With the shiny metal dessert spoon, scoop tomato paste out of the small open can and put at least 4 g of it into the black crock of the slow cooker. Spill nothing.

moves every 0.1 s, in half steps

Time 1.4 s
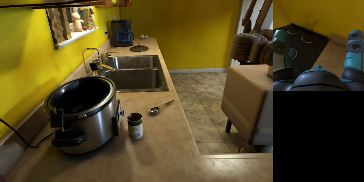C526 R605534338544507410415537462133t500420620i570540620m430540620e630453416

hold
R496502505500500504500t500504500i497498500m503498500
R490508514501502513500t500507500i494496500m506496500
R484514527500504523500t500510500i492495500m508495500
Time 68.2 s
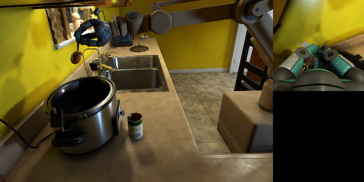C526 R445523423405518476509594532001t500487620i508505619m491505619e605506437

R451500481
R435502475
R441516478
R464600487
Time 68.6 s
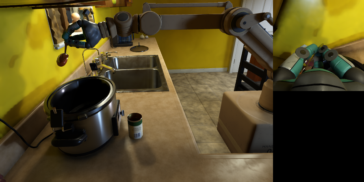C526 R433524419405518476510594532001t500487620i508505619m491505619e594518435

R484694493
R499672498
R502488499
R503320501
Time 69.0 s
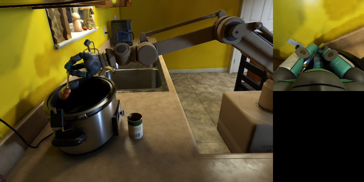C526 R431548418405517476509594532001t500487620i508505619m491505619e591523435

R508386502
R503582501
R496678500
R497534499
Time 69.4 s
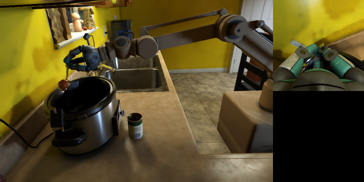C526 R431551418405517476509594532001t500487620i508505619m492505619e591523435

R503342501
R510296501
R507386500
hold
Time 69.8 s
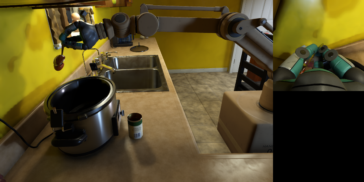C526 R432524418405518476510594532001t500487620i508505619m492505619e592521435

hold
hold
hold
R500498500
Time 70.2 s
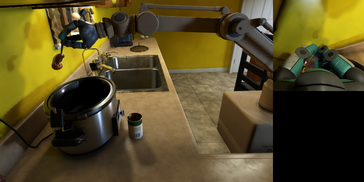C526 R432524418405518476509594532001t500487620i508505619m492505619e592521435

hold
hold
hold
hold
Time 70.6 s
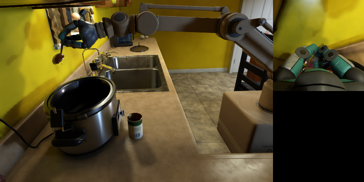C526 R432523418405518476509594532001t500487620i508505619m492505619e592521435

hold
hold
hold
hold
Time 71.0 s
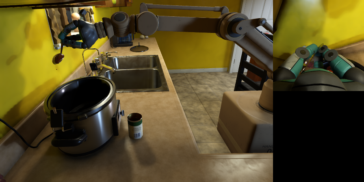C526 R432523418405518476509594532001t500487620i508505619m492505619e592521435

hold
hold
hold
hold
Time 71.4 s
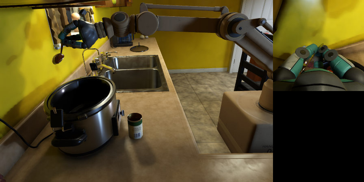C526 R432523418405518476509594532001t500487620i508505619m492505619e592521435

R500500500
R502508499509498499500
R503520498521496499500
R504534495535492499500
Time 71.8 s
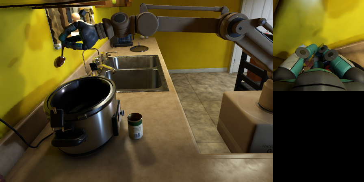C526 R432525418405520475509592538001t500487620i508505619m492505619e592521435

R505542490547488499500
R507544481556486498500
R511538472561484500500
R513524461565482502500
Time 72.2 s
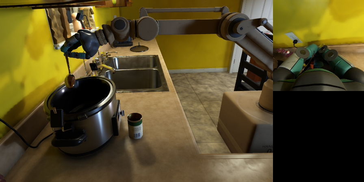C526 R433534415407529476504571570001t500487620i508505619m492505619e592521433

R514510454567482505500
R516498443565482507500
R519494436566480508500
R522492430565480509500
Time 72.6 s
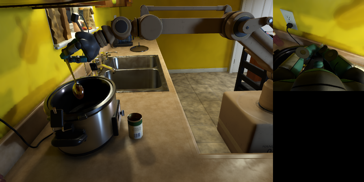C526 R436535403409536479491531595001t500487620i508505619m492505619e594519428

R525492426565480509500
R527492422565480509500
R528492419566480508500
R530496420566480508500
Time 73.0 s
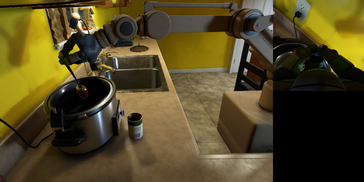C526 R441534388410539484476485596001t500487620i508505619m492505619e597518421

R532502423565480509500
R536508428565480509500
R536514433565482509500
R535518438564482508500
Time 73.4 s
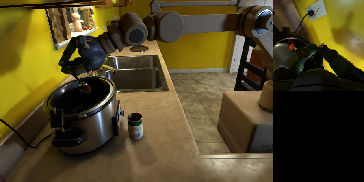C526 R447535375409540489467447578000t500487620i508505619m492505619e600515414

R536520445562482509500
R536522456556482507500
R533524466552484508500
R526522477541488505500
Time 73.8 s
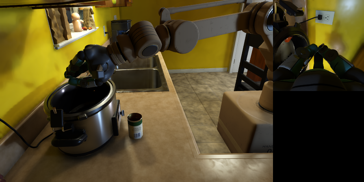C526 R455540363408538495463416540000t500487620i508505619m492505619e605512410

R518516484530492503500
R510508494514496500500
R503502498504498500500
hold
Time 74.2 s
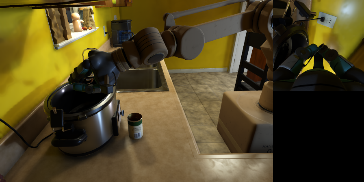C526 R457543361407538496463411527000t500487620i508505619m492505619e606512409

R500498500500500500500
hold
R502498499
R510498496499506503500
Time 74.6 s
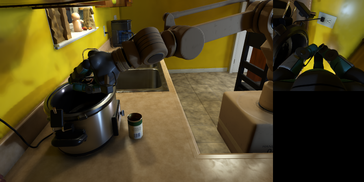C526 R457543361407538496463411527000t500487620i508505619m492505619e606512409

R519496493497514507500
R532492487494522513500
R543490485492528517500
R553486483489534521500
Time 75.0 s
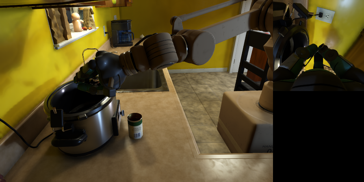C526 R463541359405530507474410535000t500487620i508505619m492505619e609510406

R558484483488540522500
R562482485489542524500
R564482489487540525500
R559484496483536522500
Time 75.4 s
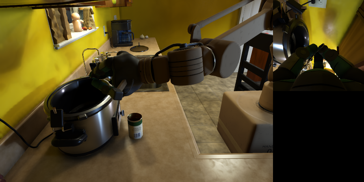C526 R475538356406517531500411546000t500487620i508505619m492505619e614509400

R551486506478530521500
R538492516469522519500
R531498528465512519500
R525506536459506518500
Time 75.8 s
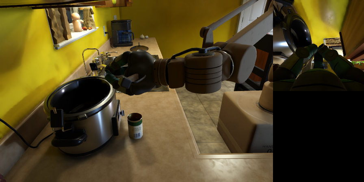C526 R484536358410511543520424561000t500487620i508505619m492505619e617507399

R522510543458502519500
R520516547455502519500
R521520548457500517500
R521522546460500515500
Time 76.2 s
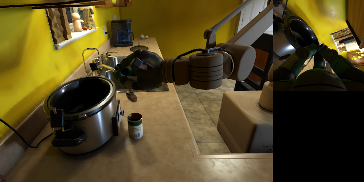C526 R488540367409512540529449581000t500487620i508505619m492505619e621501405

R519522542465500515500
R514518534472500512500
R510514524479500508500
R506508513
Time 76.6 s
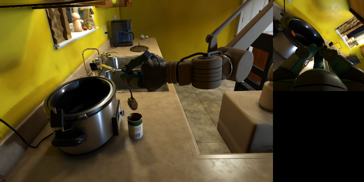C526 R491544374408511538533470589000t500487620i508505619m492505619e624498409

hold
hold
hold
R500504500
